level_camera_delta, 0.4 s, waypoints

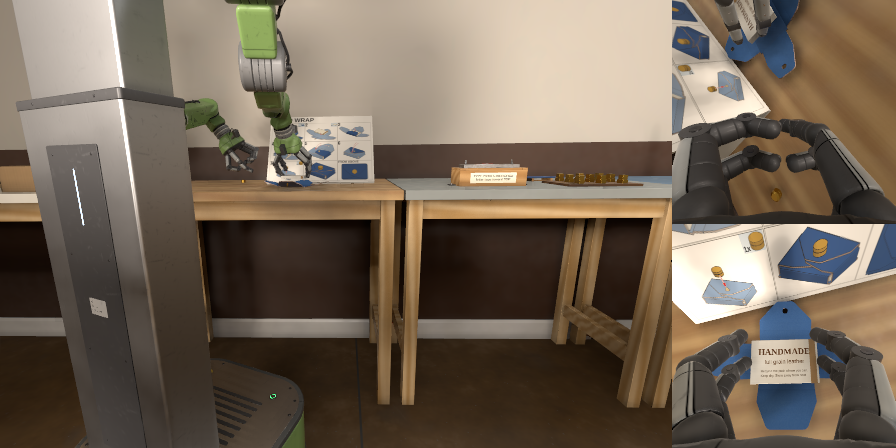R -145 55 1164, 15 82 55, 96 0 -26, 69, tips 18 -48 147, 18 37 146, -18 48 146, -18 -48 146. L -325 50 1227, 56 83 3, -63 45 -62, 0, tips 0 0 147, 18 -11 109, -18 -11 108, -18 11 108. Base. Camera 909, 0 21 98, 100 1 0

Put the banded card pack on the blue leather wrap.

R502509501500500499499t500501500i500500500m500491500r500509500 L500500500i500500500m500500500r500500500 B500500500
